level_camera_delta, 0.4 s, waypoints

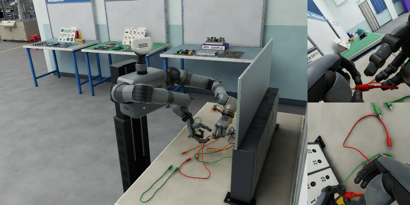R 245 768 1342, 92 17 -36, -29 91 -30, 37, tips 17 20 124, 26 73 124, 6 74 125, -13 40 67. L 286 782 1310, -26 93 -25, 41 34 85, 0, tips 16 -33 107, 25 -55 109, 6 -45 63, -14 -43 57. Base. Camera 921, -2 39 92, 100 6 0

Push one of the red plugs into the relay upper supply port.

R500500501500500500499t500500500i500500500m500500500r500500501 L501500501500500500499t503491497i499508495m500501501r500500500 B500500565
